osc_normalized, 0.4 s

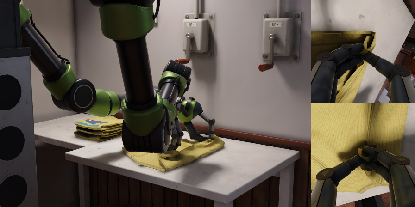R 533 15 33, 0 -18 -98, -4 -98 18, 0, tips 0 -5 141, 12 8 145, -12 8 145. L 708 -20 32, 19 -61 -77, 22 -74 64, 0, tips 0 6 142, 12 -8 145, -12 -7 144. Base. Camera -561 -830 431, 76 62 -18, 63 -77 -1

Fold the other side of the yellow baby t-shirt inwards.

[-0.001, 0.022, 0.003, 0.000, 0.000, 0.000, 0.64, 0.000, -0.045, 0.013, 0.000, 0.046, 0.006, 0.000, 0.045, 0.006, 0.006, -0.008, 0.013, 0.000, 0.000, 0.000, 0.63, 0.000, 0.052, 0.009, 0.000, -0.044, 0.008, 0.000, -0.048, 0.006, 0.000, 0.000, 0.000]
